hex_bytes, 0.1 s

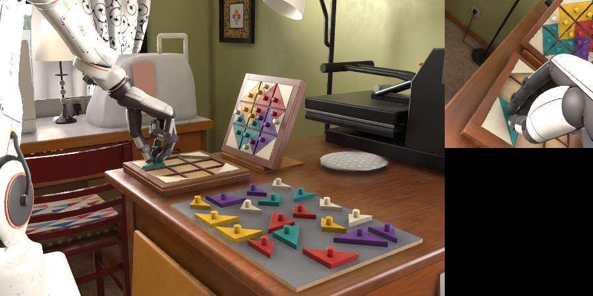R -185 318 1185, 3 100 0, 82 -2 57, 1, tips 21 58 176, 34 76 178, 9 84 177, -15 61 80, -31 59 73. Camera 371, 0 24 97, 100 0 0

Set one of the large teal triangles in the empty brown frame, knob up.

7F97FF8077FF816801FFF800800800800800800800800800800800800800800800
